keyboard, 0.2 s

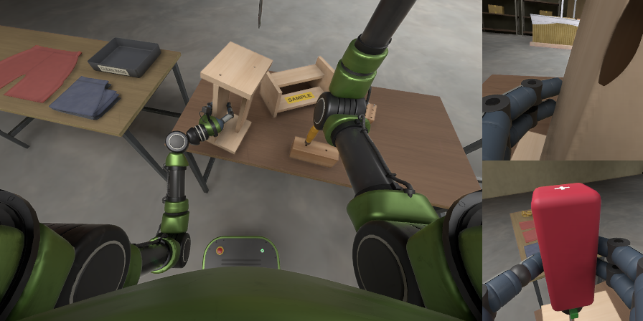R 42 37 448, -80 15 59, 59 -1 81, 35, tips 0 -22 142, 12 30 148, -12 30 148. L -69 486 528, 35 0 94, 94 0 -35, 12, tips 0 19 144, 12 -8 145, -12 -11 146. Base. Head 0 60. Camera 700, 0 87 49, 100 0 0

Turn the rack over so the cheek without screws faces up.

R> x15 L> d9 f7 w2 x12
